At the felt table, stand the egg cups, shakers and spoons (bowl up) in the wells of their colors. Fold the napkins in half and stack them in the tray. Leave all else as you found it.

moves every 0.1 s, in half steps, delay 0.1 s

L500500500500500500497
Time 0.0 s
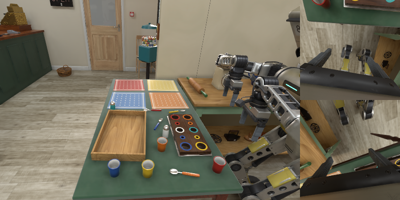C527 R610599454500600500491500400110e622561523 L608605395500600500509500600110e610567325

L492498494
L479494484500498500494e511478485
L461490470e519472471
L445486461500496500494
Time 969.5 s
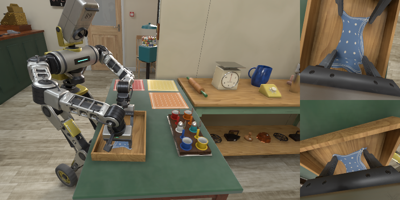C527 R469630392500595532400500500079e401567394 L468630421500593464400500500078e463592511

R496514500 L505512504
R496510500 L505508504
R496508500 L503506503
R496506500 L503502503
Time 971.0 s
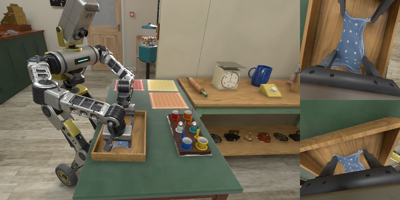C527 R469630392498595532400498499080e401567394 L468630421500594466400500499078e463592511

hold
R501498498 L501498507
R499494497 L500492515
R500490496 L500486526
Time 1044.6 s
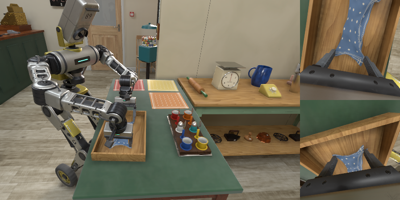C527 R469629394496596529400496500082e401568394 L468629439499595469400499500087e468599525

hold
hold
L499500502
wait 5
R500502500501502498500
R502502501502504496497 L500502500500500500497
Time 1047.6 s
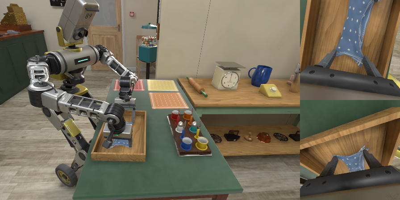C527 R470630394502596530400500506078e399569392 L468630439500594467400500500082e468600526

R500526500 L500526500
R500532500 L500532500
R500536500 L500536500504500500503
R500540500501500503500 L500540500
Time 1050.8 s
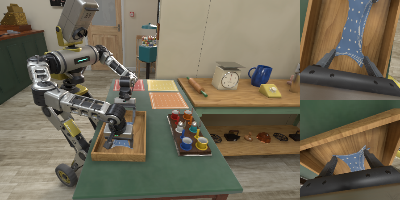C527 R470631394502595530400500505082e401570394 L468630439500593463400500499087e468601527

R491554481497500507500 L503556519514498502503
R489556480 L503556519
R490556478495500507500 L503556519
R490556478494500508503 L505556519
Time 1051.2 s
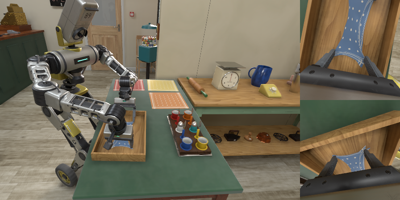C527 R470631393501595530400500505083e402570395 L467630440500593464400500499089e468601528

R490556478494500508503
hold
L504556515
hold
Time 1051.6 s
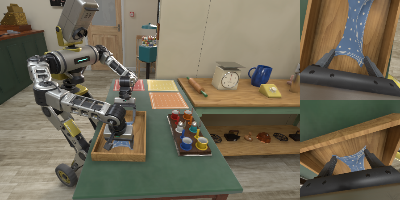C527 R470631392501595530400500504085e402570395 L467630440500593464400500499089e468602528

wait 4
R489556480495502507500 L504558517516500503500
R488556477493502506503 L505558519516500503503
R488556477 L504558521
R489556476 L503558523
R487556475495498507500 L504560521
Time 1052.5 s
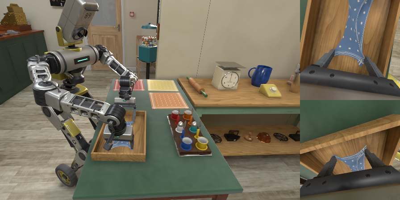C527 R470631392501596529400500504087e402570395 L467630441500593464400500499091e468602528

R488556473 L506560522516498503500
R487556475492500508500
R488556477
L505560519
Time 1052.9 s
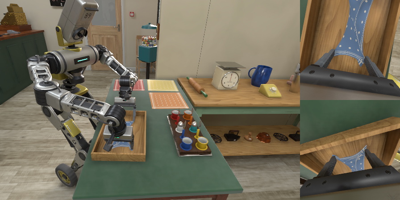C527 R470631391501596529400500503088e402570395 L467630441500593464400500499091e468602529

R488556477495502507500
hold
hold
hold
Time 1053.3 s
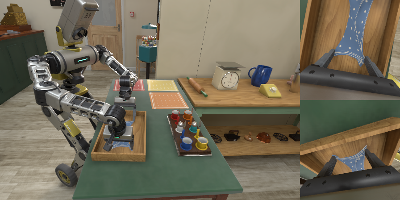C527 R470631391501596529400500503088e402570395 L467630441500593464400500499091e468602529

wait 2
R488556477 L504560521
R487556475494500508500 L505560524
R488556473
R488556473 L505560524
R488558473 L505560524
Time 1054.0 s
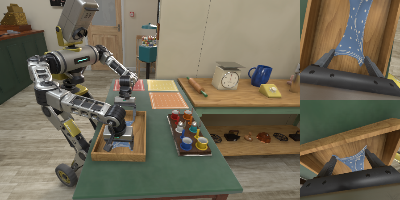C527 R470631390501596529400500503088e403570395 L467630442500593464400500499091e468602530

R488558473 L505560524
hold
hold
hold
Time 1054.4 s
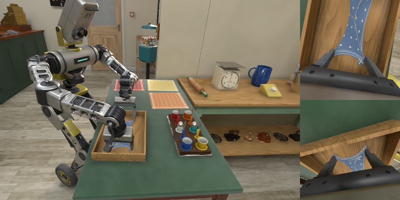C527 R470631390501595530400500502088e403570396 L467630443500593464400500499091e468602530

hold
R487556475
R488556473 L505560524517500501500
R487556470
R487558470 L505560524
R487556470 L506560527
R487556470 L506560527
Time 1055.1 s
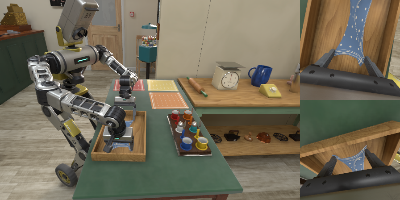C527 R470631389501595530400500502088e403570396 L467630443500593464400500499091e468602531

R487556470
hold
hold
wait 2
R486556477 L506560520
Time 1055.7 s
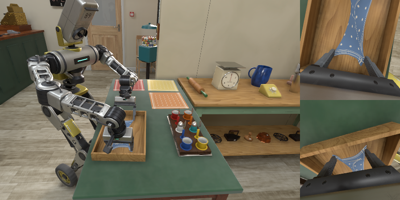C527 R470631389501595530400500502087e404570396 L467630444500593464400500499091e468603531

R488556482 L505558518
R488554488 L505558513
R488554493 L505556509
R488554497 L506556507
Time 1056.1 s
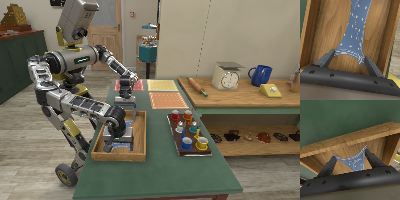C527 R470631389501596528400500503087e403570396 L467630444500594465400500499091e468602531

R489554504 L506554502
hold
hold
hold
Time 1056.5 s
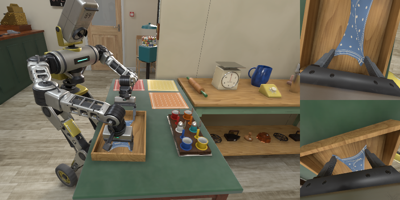C527 R470631390501596526400500504088e402570395 L467630443500595468400500499091e468601529

L506552502
R490554502500500509497
R491554507
R492554509
R491556511 L504550500
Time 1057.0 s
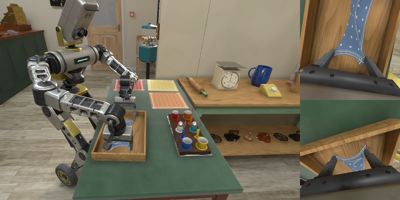C527 R470631390501597526400500504084e401570394 L467630443500595468400500499091e468601529

R492556514
R491556516
R491556516
hold
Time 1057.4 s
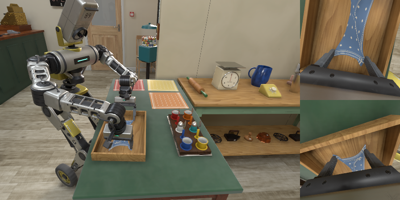C527 R470631392501597525400500505084e401570394 L467630443500595469400500499091e468601529

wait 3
R492554508 L504548500
R492548508504498506500 L504542500
R491544505 L504536500
R493540501 L504532500
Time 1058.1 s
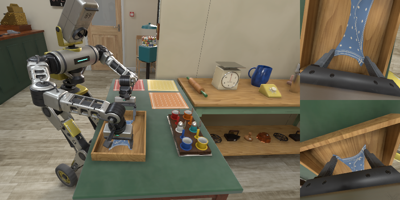C527 R470631392501597525400500504084e400570394 L467630444500595469400500499091e468601529

R493538501 L504530500
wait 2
R493536501
R501510498501500503500 L504528500
R496520498500500504500
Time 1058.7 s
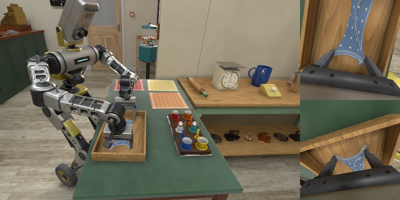C527 R470631392501597526400500504084e400570394 L467630443500595470400500499092e468601528

R494524499502500505497
R493518501501500507490
R494512499
R496504500500498504509
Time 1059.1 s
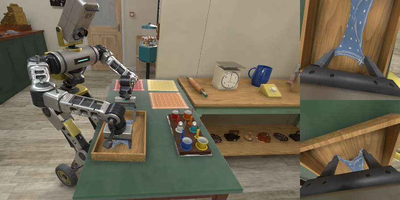C527 R470631392501596526400499504075e400570393 L468630443500595470400500499092e468601528

R496498498
R500492500 L502526501
R503492499
hold
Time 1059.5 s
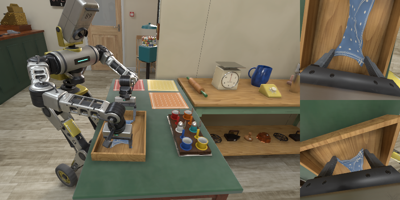C527 R469629392499596526400498504084e400569393 L468630443500595470400500499092e468601528

hold
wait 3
R503506499
hold
hold
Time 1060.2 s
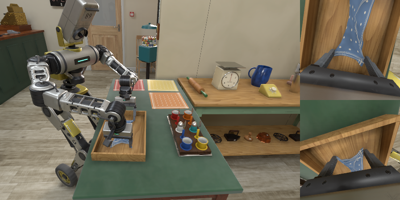C527 R469629392499596526400498504084e400569393 L468630443500595470400500499092e468601528

R501504498
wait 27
R503502503500504500496
R504500511502508501487
R508498517503512499500
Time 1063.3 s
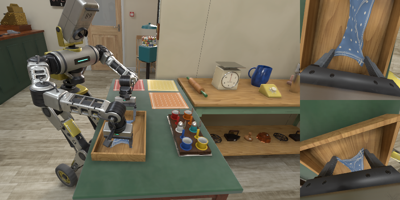C527 R469629393499596526400498505080e400569393 L468630443500595470400500499092e468601528

R508498521503514497490
R509498524503516497500
R508500523503516497500
R506506516503510499500
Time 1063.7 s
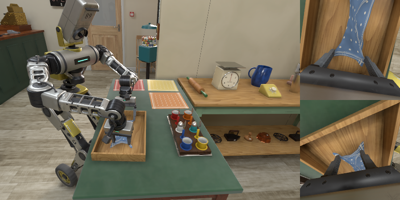C527 R471628397503596528401499515061e398569392 L468630443500595470400500499092e468601528

R503516508500506500500
R504518502500502500500
R501514498
R503508499500500500497
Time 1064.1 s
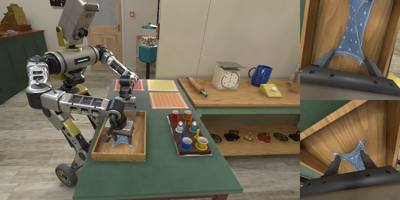C527 R471630399506596528402500520061e397570392 L468630443500595470400500499092e468601528

R500506500500500500500
hold
hold
hold
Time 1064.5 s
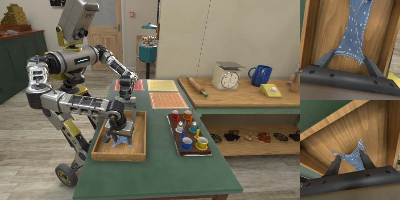C527 R471630399506596528402500520058e397571392 L468630443500595469400500499092e468601528

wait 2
R501510498502500501503
R501514498 L501528503
R500520500499500502497
R500526500
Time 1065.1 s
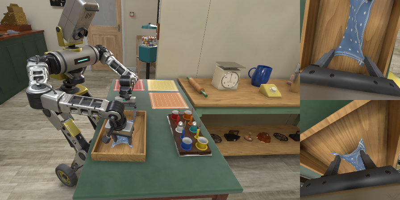C527 R472630399506595529402500520061e397571392 L468630443500595469400500499092e468601528

R500528500 L501530503
R500530500
R498532499
R498532499500500504500 L501532503
R498534499501500507500
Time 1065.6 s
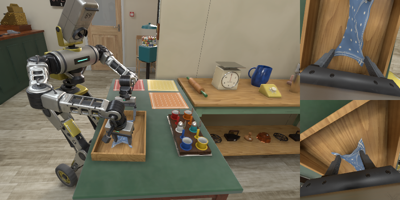C527 R472630399506596529402500520058e398571392 L468630443500595469400500499092e468601528

R498534499502500505503
R498534499502498505503
hold
R496534498499500506500
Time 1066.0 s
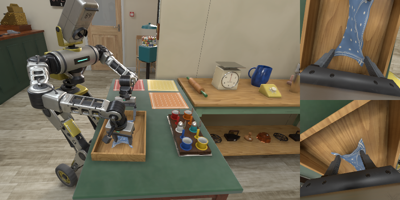C527 R472630399506595529402500520060e398571393 L468630443500595469400500499092e468601528

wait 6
R496534498500500504500
R496536498
hold
L501534503
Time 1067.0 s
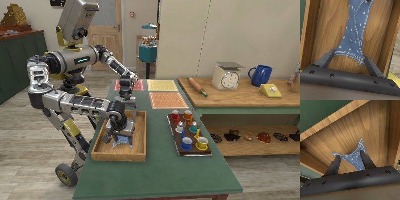C527 R472630399506596529402500520060e398571393 L468630443500595469400500499092e468601528

R496538498
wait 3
R494538498500500504503
R494538498500496504500
R493538495498494504505
R492538492498492504500
R491540492498492504503
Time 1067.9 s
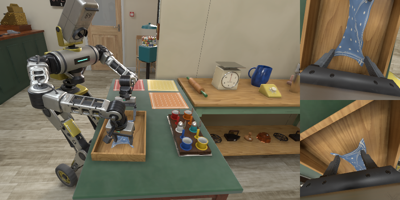C527 R472630399505596529402500518064e399571393 L468630443500595469400500499092e468601529

R490538489498492504500
R490538487498492504500
R490538487498494504500
hold
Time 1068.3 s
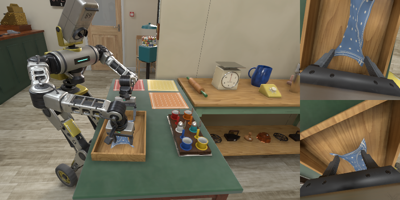C527 R472630399504595530401500512067e399571393 L468630443500595469400500499092e468601529

hold
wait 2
R491538490496498505503
R490538487496494505500
R490538487498492506504
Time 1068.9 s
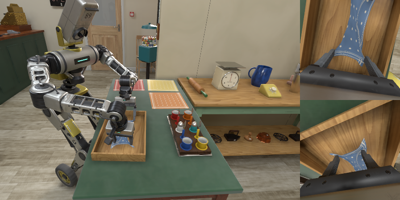C527 R472630398503596529401500511069e400571393 L468630443500595469400500499092e468601528

R489538484498492506500
R489538484498492506503
R489538484498492506500
R489538484496494505500 L503536503
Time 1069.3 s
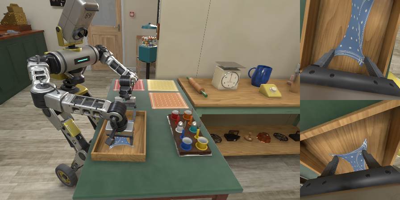C527 R471630398502596529400500505074e400571394 L468630443500595468400500499092e468601528

hold
hold
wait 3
R492532488
R492526488
